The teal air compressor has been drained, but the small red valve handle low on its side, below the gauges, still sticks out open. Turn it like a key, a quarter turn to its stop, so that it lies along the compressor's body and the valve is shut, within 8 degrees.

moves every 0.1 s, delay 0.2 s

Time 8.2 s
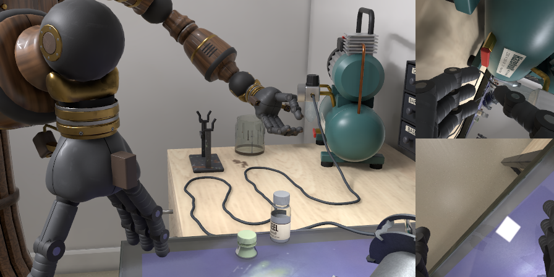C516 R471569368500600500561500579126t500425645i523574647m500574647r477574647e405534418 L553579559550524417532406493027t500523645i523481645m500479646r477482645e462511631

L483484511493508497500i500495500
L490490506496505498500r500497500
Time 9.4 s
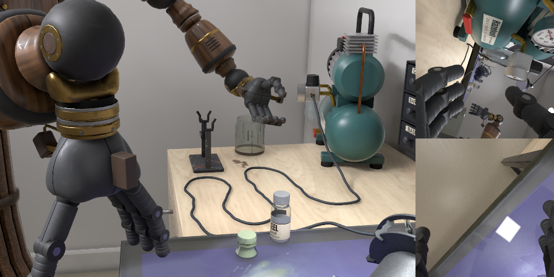C516 R471569368500600500561500579126t500425645i523574647m500574647r477574647e405534418 L544571565539510409525403500048t500534645i523468647m500468647r477468647e466501631

done
